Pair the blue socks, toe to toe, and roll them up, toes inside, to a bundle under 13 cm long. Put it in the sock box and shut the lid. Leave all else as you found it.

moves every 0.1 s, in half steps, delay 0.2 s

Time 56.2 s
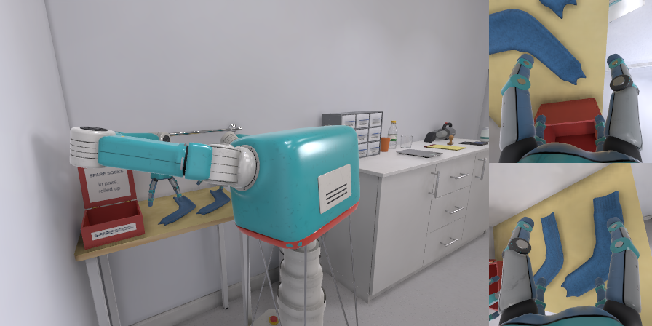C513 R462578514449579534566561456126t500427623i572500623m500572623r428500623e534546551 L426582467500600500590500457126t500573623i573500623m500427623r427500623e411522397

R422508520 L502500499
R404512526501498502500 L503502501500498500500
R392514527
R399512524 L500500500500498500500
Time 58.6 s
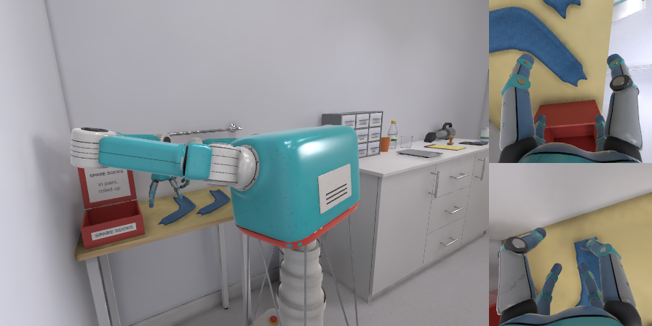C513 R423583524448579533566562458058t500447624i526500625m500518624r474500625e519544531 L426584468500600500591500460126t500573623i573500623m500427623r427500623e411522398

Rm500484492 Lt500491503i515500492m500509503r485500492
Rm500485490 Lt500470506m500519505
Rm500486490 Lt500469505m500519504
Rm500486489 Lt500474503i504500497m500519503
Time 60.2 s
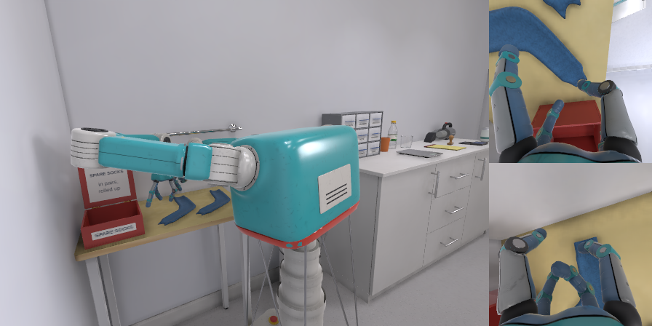C513 R423585524448579533566562458022t500447624i524500623m500482585r476500623e519545531 L426585468500600500591500460033t500523623i588500615m500477623r413500615e411523398

R504556498500502500500m500501496 L498556494
R504560498500504500500m500500497 L498560496
R504556498m500500498 L498556496500502500500
R501542497 L500542496
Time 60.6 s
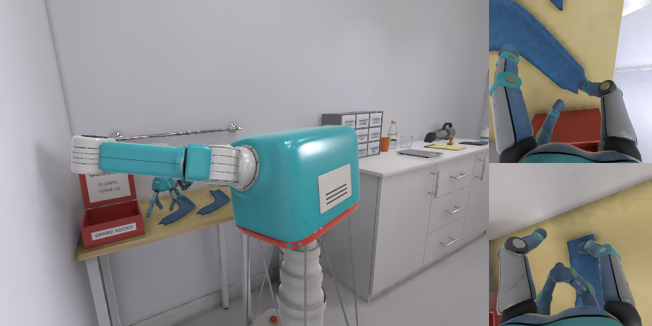C513 R424598524449579534565561456022t500447624i524500623m500483580r476500623e519551530 L426598467500600500591500459033t500523623i588500615m500477623r413500615e410528398

R502528499500502500500 L500528496
R501512497 L501512497
hold
hold
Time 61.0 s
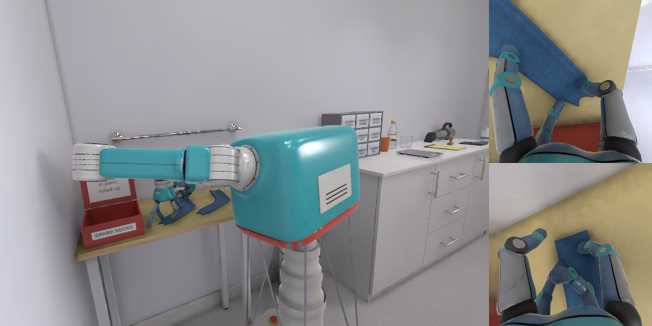C513 R424603524449579535565562456022t500447624i524500623m500483579r477500623e519554528 L426603467500600500591500458033t500523623i588500615m500477623r413500615e410532398

hold
hold
R502500499 L499500498
R502504499 L500504500
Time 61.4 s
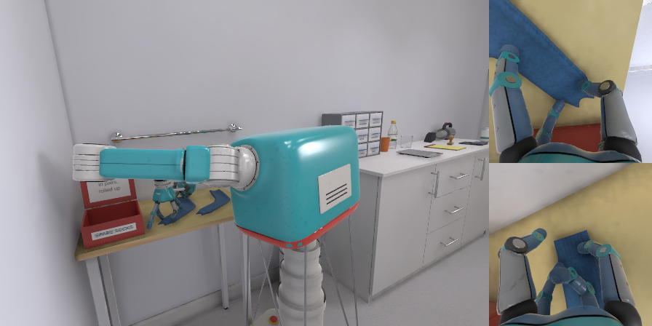C513 R424603524449579535565562456022t500447624i524500623m500483579r477500623e519554528 L426603467500600500591500458033t500523623i588500615m500477623r413500615e410532398

R502508499 L500508500
R502496499 L502494499
hold
hold
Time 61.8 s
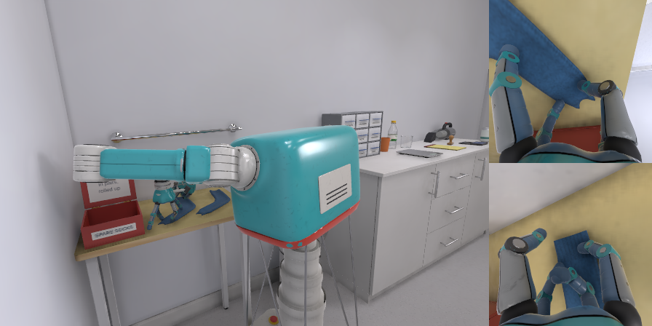C513 R424604524449579535565562456022t500447624i523500623m500483579r477500623e519555528 L426604467500600500591500458033t500523623i588500615m500477623r413500615e410532399

hold
hold
hold
R502500499 L500498500
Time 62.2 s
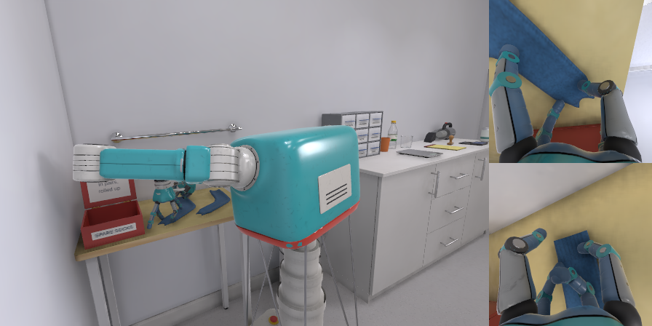C513 R424604524449579535565561456022t500447624i523500623m500483579r477500623e519554528 L426604467500600500591500458033t500523623i588500615m500477623r413500615e410532398

L500500500
hold
hold
hold
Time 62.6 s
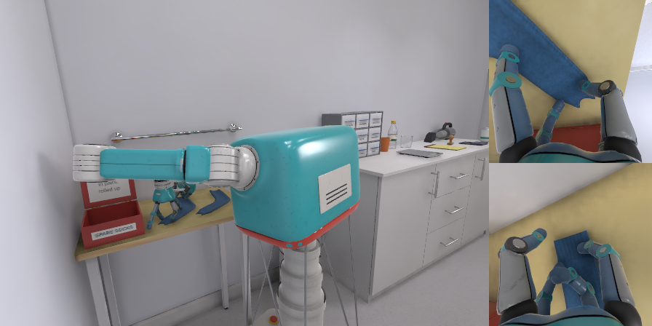C513 R424604524449579535565562456022t500447624i523500623m500483579r477500623e519555528 L425604467500600500591500458033t500523623i588500615m500477623r413500615e410532399

L501500497
L501504497
L502508499
R502498499 L500498500
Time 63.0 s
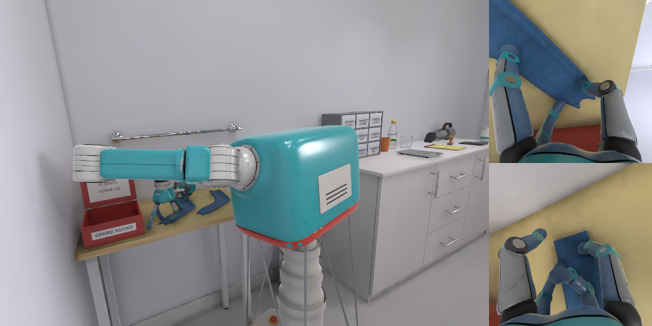C513 R424604524449579535565562456022t500447624i523500623m500483579r477500623e519555528 L426605467500600500591500458032t500523623i588500615m500477623r413500615e410532398

L499496498
hold
hold
hold
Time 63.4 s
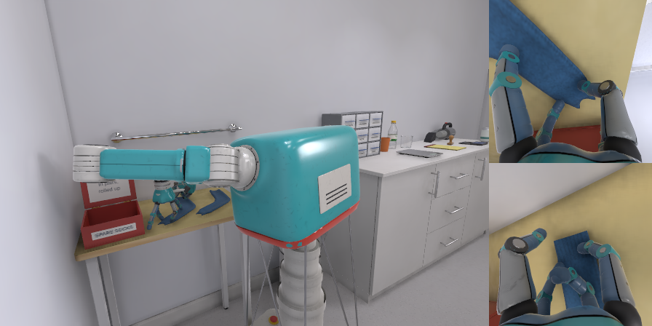C513 R424604524449579535565562456022t500447624i523500623m500483579r477500623e519555528 L426604467500600500591500458032t500523623i588500615m500477623r413500615e410532398

hold
L502500499
hold
hold
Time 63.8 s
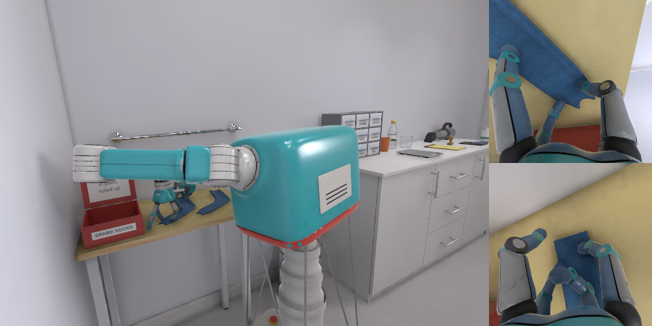C513 R424604524449579535565562456022t500447624i523500623m500483579r477500623e519555528 L426605467500600500591500458032t500523623i588500615m500477623r413500615e410532399

Lt500492500m500508501
Lt500483497m500512497
Lt500481495m500514495
Lt500480492m500515492
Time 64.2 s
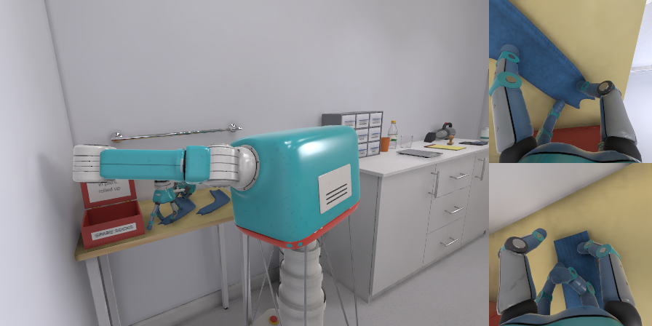C513 R424604524449579535565562456022t500447624i523500623m500483579r477500623e519555528 L426605467500600500591500458014t500512622i588500615m500484622r413500615e410532399

Lt500484492m500514493
Lm500512494
hold
hold
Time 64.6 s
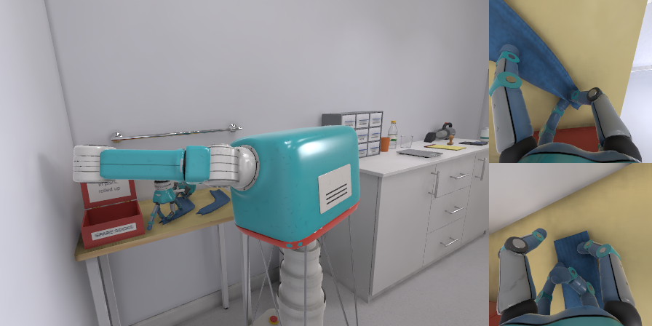C513 R424604524449579535565562456022t500447624i523500623m500483579r477500623e519555528 L426605467500600500591500458000t500502619i588500615m500489620r413500615e410533399

Lm500513493
hold
hold
Ri492500501r508500501
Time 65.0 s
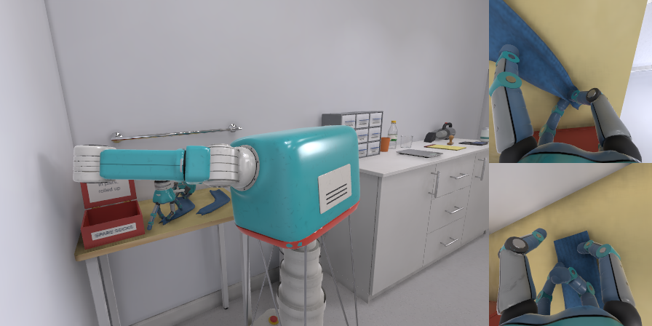C513 R424604524449579535565562456022t500447624i523500623m500483579r477500623e519555528 L426605467500600500591500458000t500503619i588500615m500490620r413500615e410532399

Ri485500495r515500495
Ri485500494r515500494
R500498500i484500492r516500492
Ri487500493r513500493
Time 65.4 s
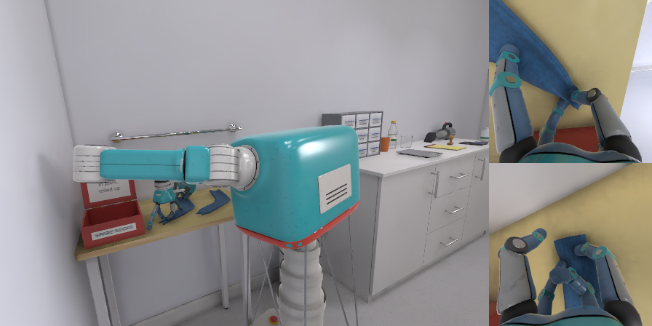C513 R424604524449579535565561455022t500447624i510500619m500483579r490500619e520555528 L426605467500600500591500458000t500503619i588500615m500490620r413500615e410532399

Ri488500494r512500494
Ri488500494r512500494
hold
Ri487500493r513500493
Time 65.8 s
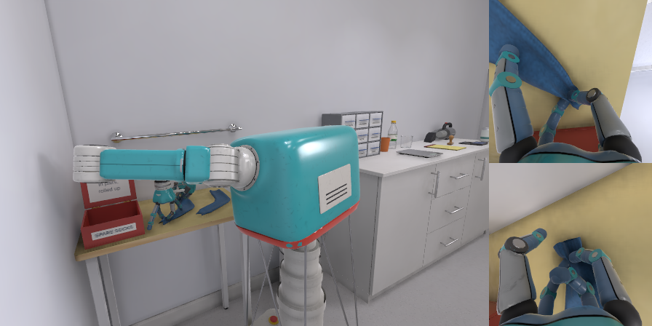C513 R424604524449579535565561455022t500447624i506500618m500483579r493500619e519555528 L426605467500600500591500458000t500503619i588500615m500490620r413500615e410532399

Ri487500492r513500492
Rr514500492
hold
hold
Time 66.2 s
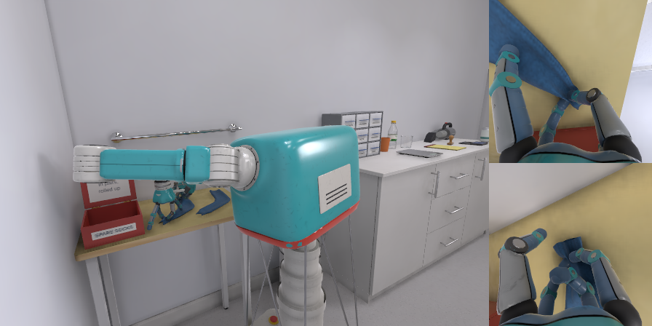C513 R424604524449579535565561456022t500447624i506500619m500483579r493500619e519555528 L426605467500600500591500458000t500503619i588500615m500490620r413500615e410532399

Rr514500491
R502490499 L502490499
R502478499 L502474499
R507462501 L507456501
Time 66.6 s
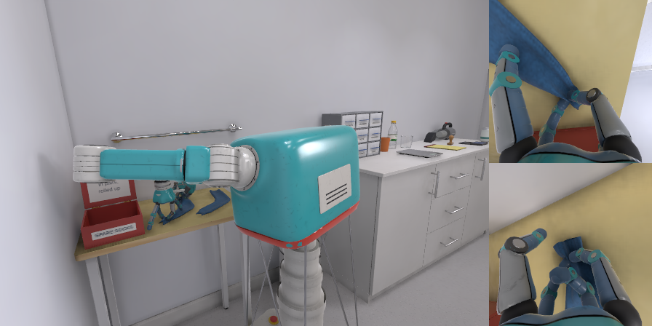C513 R424603524449579535565561456022t500447624i507500619m500483579r493500620e519554528 L426604467500600500591500458000t500503619i588500615m500490620r413500615e410532399

R519444505 L519440505
R533434512 L530432509
R544430516 L539428514
R549438518 L546438517500502500500
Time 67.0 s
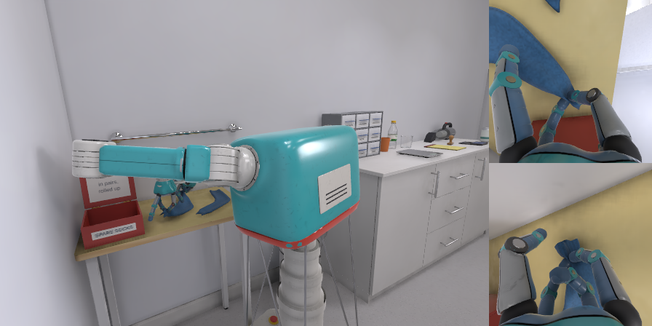C513 R429591526449579535565562456022t500447624i507500619m500483579r493500620e522549535 L430591468500600500591500458000t500503619i588500615m500490620r413500615e410527399

R556454519500502500500 L554454520
R567474524500504500500 L562474523500504500500
R575492527500506500500 L567492526500506500500e506496554
R579502527500508500500 L573502528500508500500e510496563
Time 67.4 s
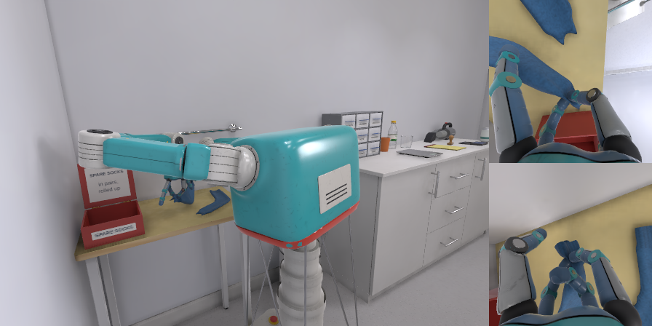C513 R440583530449579535564562455022t500447624i507500619m500483579r493500620e530546547 L440583473500600500590500456000t500503619i588500615m500490620r413500615e411524407

R579504527500508500500 L571504528500508500500
R582504528499508498500 L573504528500508500500
R579504527499508498500 L573504528500508500500
R579504527500508500500 L573504529502508499500
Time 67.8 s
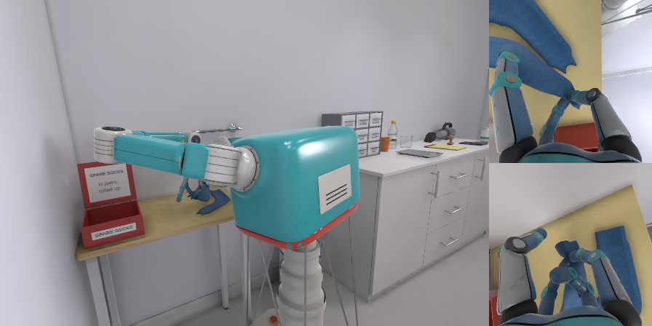C513 R460584537452579538561562450022t500447624i507500619m500483579r493500620e542548558 L458584480499600500587500450000t500503619i588500615m500490620r413500615e414523421

R579504527502508499500 L573504528502506499500
R565512524501508497500 L559510525500506500500
R539524520499506498500 L535524520500506500500
R506538515 L502538514
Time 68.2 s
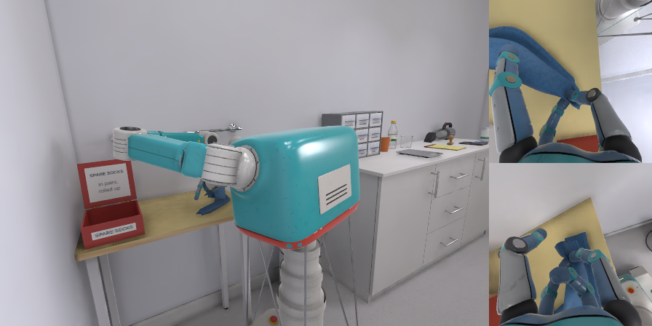C513 R475587543454579541558562447022t500447624i507500619m500483579r493500620e554550565 L471587486499600500584501446000t500503619i588500615m500490620r413500615e419525436

R473552507 L471552508
R458554503 L456554504
R460542502 L459544500
R468530503 L468530503
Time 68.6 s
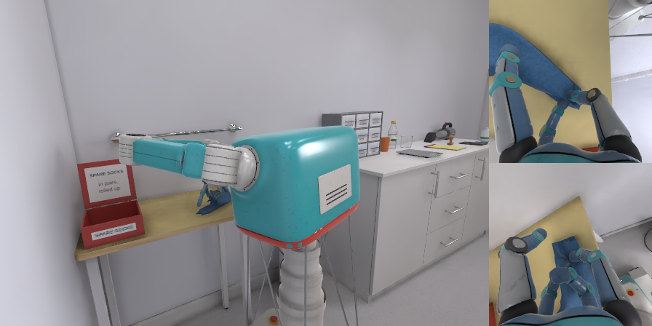C513 R470597545455579541558561447022t500447624i507500619m500483579r493500620e554556564 L466597488500600500584500445000t500503619i588500615m500490620r413500615e418532435

R474520500501500502500 L473520503
R480510500 L480512500
L491502499
R500498500
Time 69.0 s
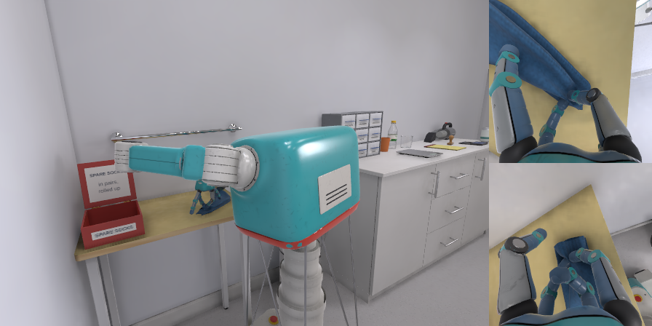C513 R464602545454579542558562447022t500447624i507500619m500483579r493500620e550559561 L460602488500600500584500445000t500503619i588500615m500490620r413500615e416535432

hold
hold
hold
hold
L504496498
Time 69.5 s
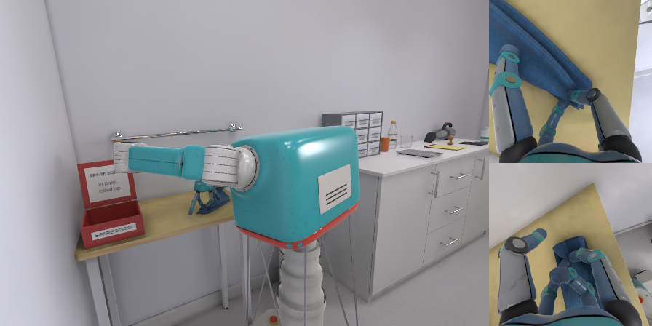C513 R464602545454579542558562447022t500447624i507500619m500483579r493500620e550559561 L460602488500600500584500445000t500503619i588500615m500490620r413500615e416535432

hold
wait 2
Ri511500503r489500503
Ri510500502r490500502
Ri510500502r490500502
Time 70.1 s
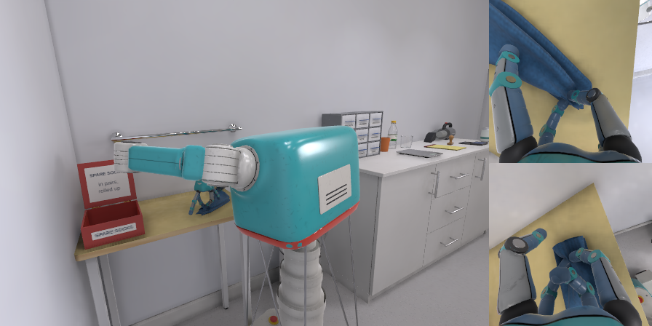C513 R464602545454579542558562447022t500447624i507500619m500483579r493500620e550559561 L460602488500600500584500445000t500503619i588500615m500490620r413500615e416535432

Ri511500502r489500502
Ri512500502r488500502
Ri512500502r488500502
Ri512500501r488500501
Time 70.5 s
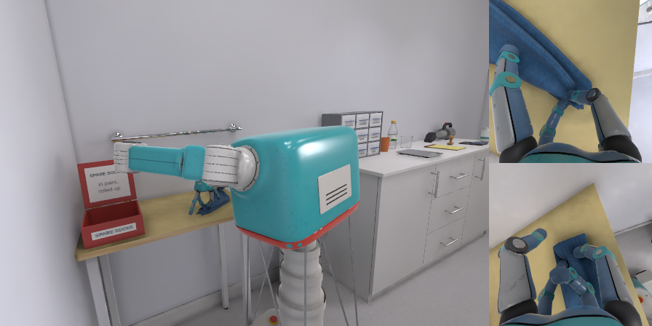C513 R464602545454579542558562447022t500447624i520500622m500483579r480500622e550559561 L460602488500600500584500445000t500503619i588500615m500490620r413500615e416535432

Ri512500501r488500501
Ri512500500r488500500
Ri511500500r489500500
hold
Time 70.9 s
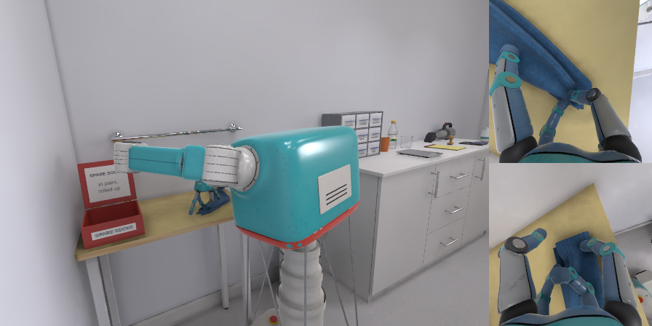C513 R464602545454579542558562447022t500447624i532500623m500483579r468500624e550559561 L460602488500600500584500445000t500503619i588500615m500490620r413500615e416535432

hold
hold
Lt500505502m500495503
Ri501500500 Lt500515501m500489502
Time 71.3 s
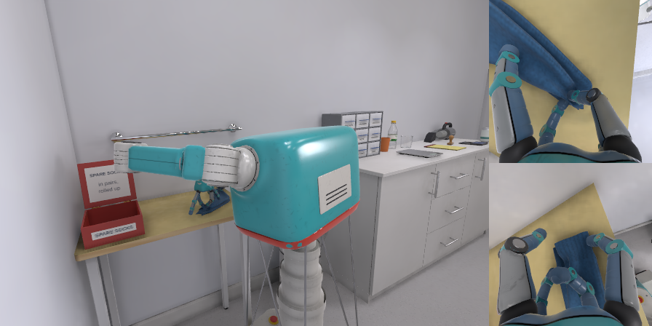C513 R464602545454579542558562447022t500447624i541500623m500483579r459500623e550559561 L460602488500600500584500445000t500503619i588500615m500490620r413500615e416535432

Lt500515502
Lt500516502m500489501
Lt500520502m500488501
Lt500517502m500487501
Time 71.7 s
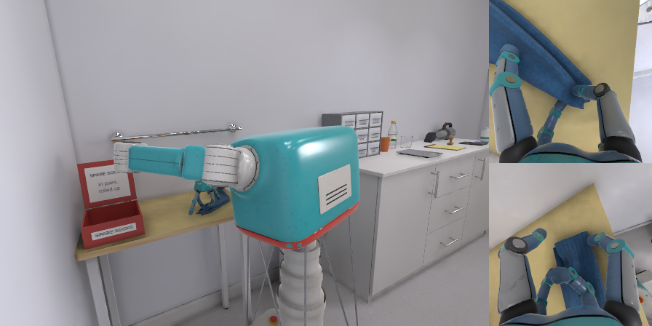C513 R464602545454579542558562447022t500447624i541500623m500483579r459500623e550559561 L460602488500600500584500445024t500517621i588500615m500480622r413500615e416535432

Lm500488501
Lt500505500
Lt500502500
hold
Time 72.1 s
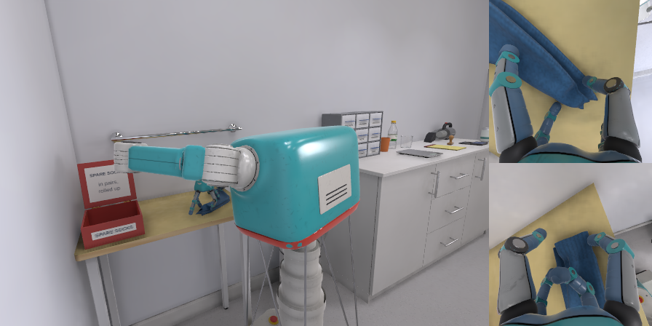C513 R464602545454579542558562447022t500447624i541500623m500483579r459500623e550559561 L460602488500600500584500445054t500534623i588500615m500467623r413500615e416535432

hold
R502482499 L502486499
R504466498 L502472499
R511450500498500496500 L501460497e501472497
R520442502495500493500 L500454496
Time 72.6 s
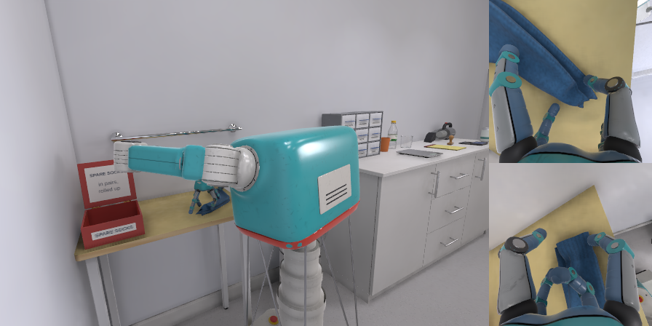C513 R465598545455579542558562447022t500447624i541500623m500483579r459500623e550557561 L460599488500600500584500445056t500535623i588500615m500466623r413500615e416534432

R550450505487500484500 L497462493
R579464507476502475500 L494476492
R593470510472500471500 L493484490
R601476511471500469500e563474530 L495488489
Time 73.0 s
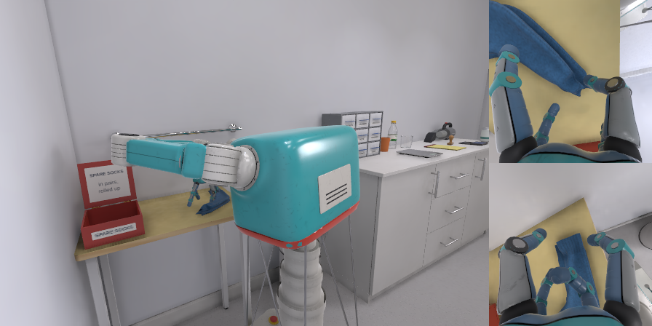C513 R477589547466589531565546440022t500447624i541500623m500483579r459500623e555551566 L459592487500600500584500445056t500535623i588500615m500466623r413500615e416529430

R602478511471500467500 L494488487
R600478510471500467500 L493488488
R588480508475500472500 L493488490
R575482507479500476500e547478513 L497490493
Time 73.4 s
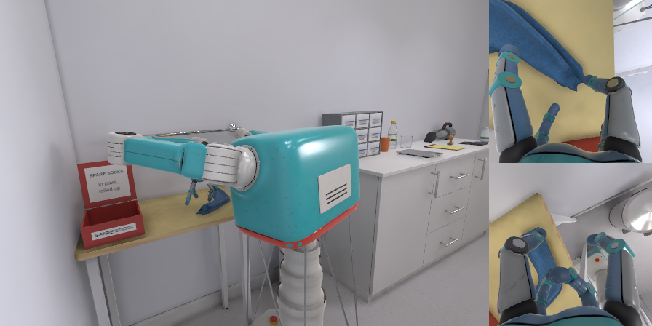C513 R499585548488599511573516433022t500447624i541500623m500483579r459500623e569546571 L458590485500600500584500445056t500535623i588500615m500466623r413500615e415527427

R554486505483500481500e534468509 L498492494
R536490502488500488500e524478505 L498494494
R518494501
hold
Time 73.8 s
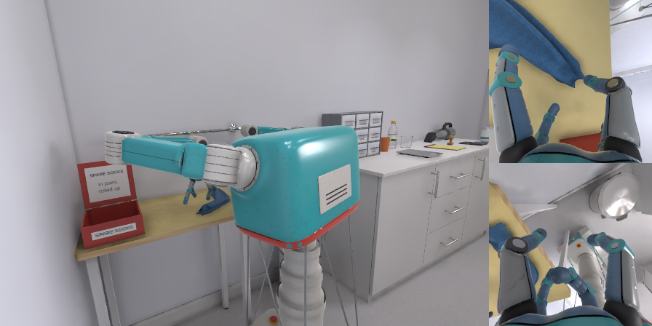C513 R509583549499600501574501432022t500447624i541500623m500483579r459500623e577541573 L457589484500600500584500445056t500535623i588500615m500466623r413500615e414526426

hold
hold
Lt500510500i494500504m500490500r506500503
Lt500523500i485500508m500482501r511500506
Lt500522500i482500509m500482500r516500508
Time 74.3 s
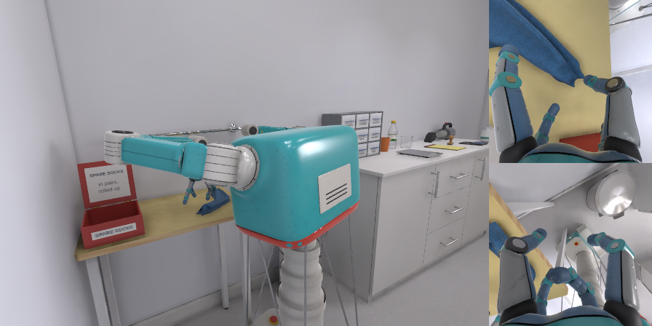C513 R510583549500600500574500432022t500447624i541500623m500483579r459500623e577541573 L457589484500600500584500445056t500535623i588500615m500465623r413500615e414526426

Li482500508m500484500r518500508
Li481500506m500490499r519500506
Li481500505r519500506
Li481500504r519500504
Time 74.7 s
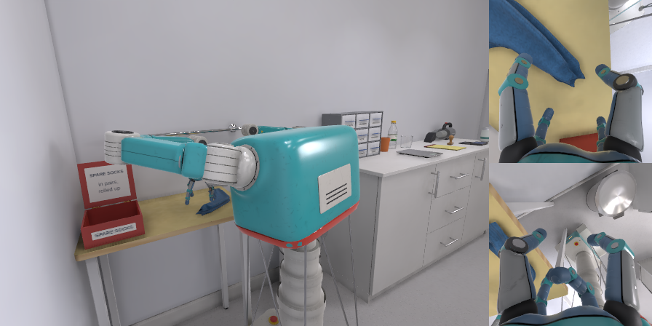C513 R510583549500600500574500432022t500447624i541500623m500483579r459500623e577541573 L457589484500600500584500445098t500557623i570500624m500446624r429500624e414526426

Li480500502r520500502
Li483500501r517500501
Li487500500r513500500
Li491500499r510500499
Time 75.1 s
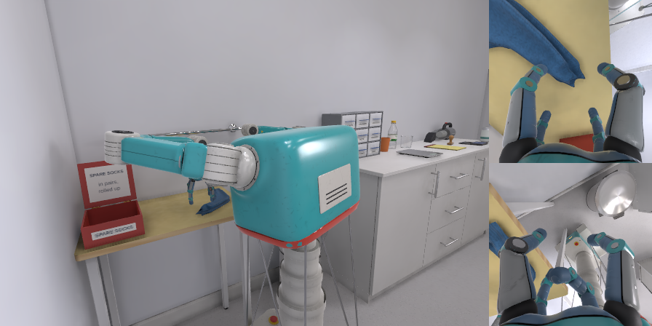C513 R510583549500600500574500432022t500447624i541500623m500483579r459500623e577541573 L457589484500600500584500445102t500558623i547500628m500442623r452500628e414526426

Li493500498r508500498
L502498499i495500498r506500498
L502510506499498498500i495500498r505500498
L502526510501496497500i495500497r505500497
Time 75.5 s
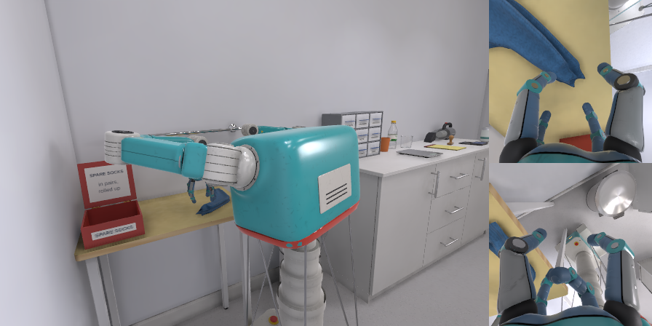C513 R510583549500600500574500432022t500447624i541500623m500483579r459500623e577541573 L457589484500600500584500445103t500558623i535500627m500442623r465500627e414526426

L501542513504496498500i495500497r505500497
L500550511506496498500r504500498
L502544506i498500499
L503532501
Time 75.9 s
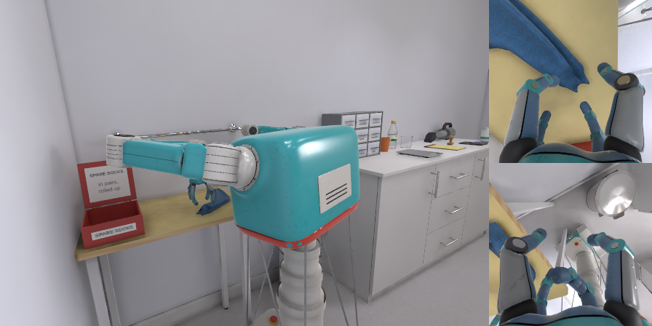C513 R510583549500600500574500432022t500447624i541500623m500483579r459500623e577541573 L457596486501600502585500448103t500558623i530500624m500442623r470500624e414532427

L502524499
L500518500
L500508500
hold
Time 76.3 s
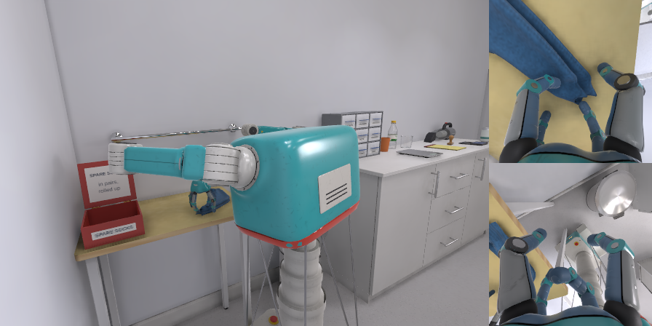C513 R510583549500600500574500432022t500447624i541500623m500483579r459500623e577541573 L457604487502600503585500448103t500558623i528500623m500442623r471500624e415536428

hold
Li492500501r508500501
Li486500497r514500497
Li486500496r514500496
Li485500495r515500494
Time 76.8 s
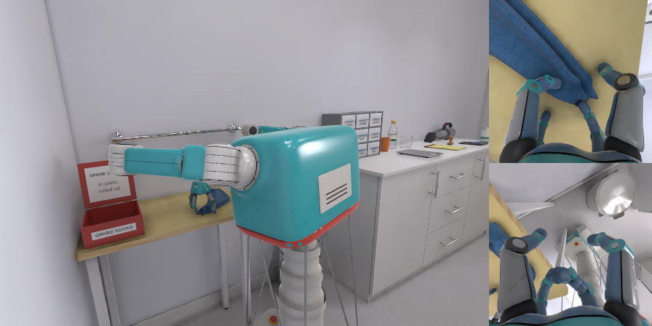C513 R510582549500600500574500432022t500447624i541500623m500483579r459500623e577541573 L457604487502600503585500448103t500558623i526500624m500442623r474500624e415536428

Li487500495r514500495
Li488500495r512500495
Li488500495r512500495
Li488500494r512500494
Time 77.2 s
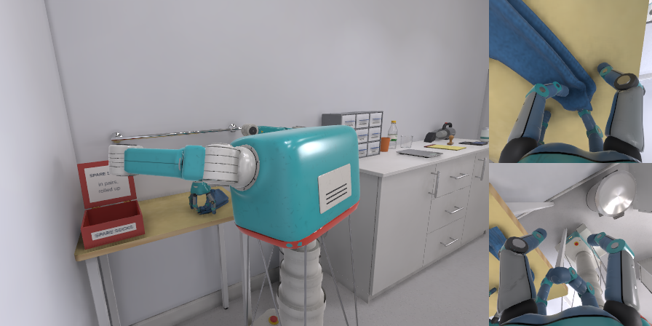C513 R510583549500600500574500432022t500447624i541500623m500483579r459500623e577541573 L457605487502600503585500448103t500558623i508500618m500442623r492500618e415536428

Li488500494
Li487500493r513500493
hold
Lr513500492
L502496499498500501500i486500492r514500492
L504486500494500502500
L508472508488500507500
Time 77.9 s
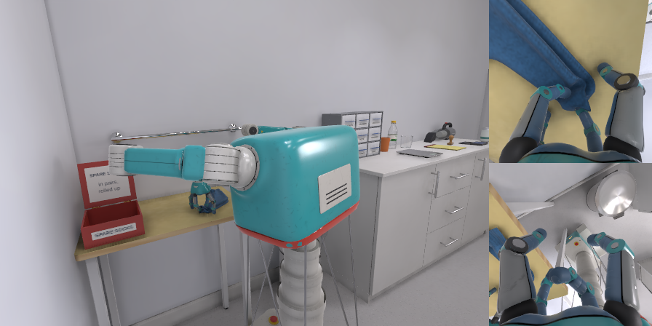C513 R510583549500600500574500432022t500447624i541500623m500483579r459500623e577541573 L457604487501600501585500448103t500558623i508500620m500442623r493500619e415536428

L518458521480500513500i486500491r514500491
L528450536473502518500
L536458548471504519500
L541474554469504520500
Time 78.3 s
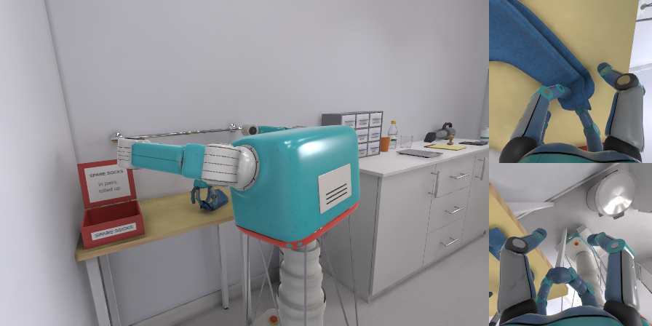C513 R510582549500600500574500432022t500447624i541500623m500483579r459500623e577541573 L460597491493599488585500448103t500558623i508500620m500442623r493500620e421531441

L538498547469502520500
L531518537473502518500i486500491
L518522523480502513500e561506552
L509518511487502510500e542502532
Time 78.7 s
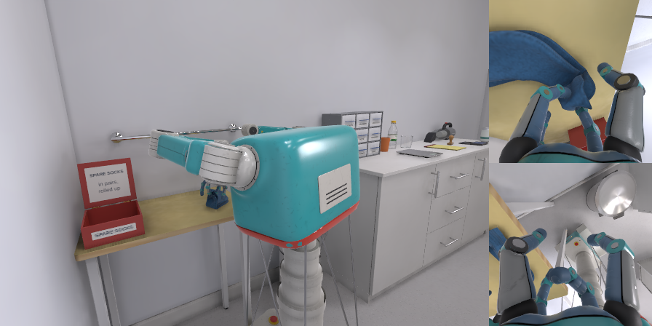C513 R510583549500600500574500432022t500447624i541500623m500483579r459500623e577541573 L468597502478591465584499445103t500558623i508500620m500442623r493500620e438531461

L504510505494500507500e522502515
hold
hold
hold
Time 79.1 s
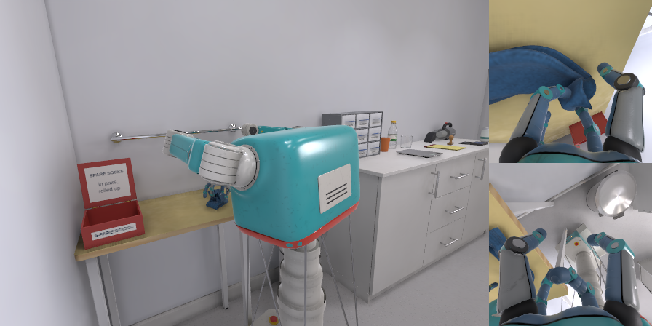C513 R510582549500600500574500432022t500447624i541500623m500483579r459500623e577541573 L468599503474588460584500445103t500558623i507500620m500442623r493500620e444531466

Li505500503r496500502
Li510500502r490500501
hold
Li510500501r490500501
Li511500501r488500502
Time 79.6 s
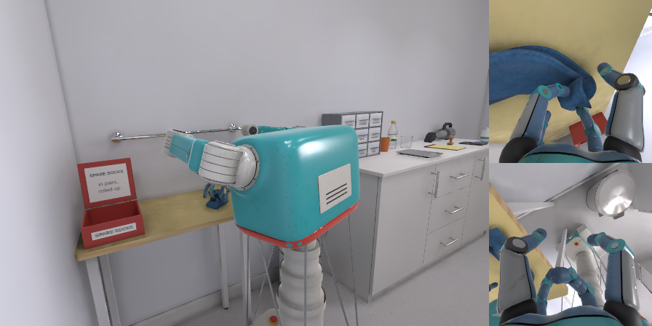C513 R510583549500600500574500432022t500447624i541500623m500483579r459500623e577541573 L468599503474588461584500445103t500558623i514500621m500442623r487500621e444531465

Li512500502r487500502
Lr490500502
hold
hold
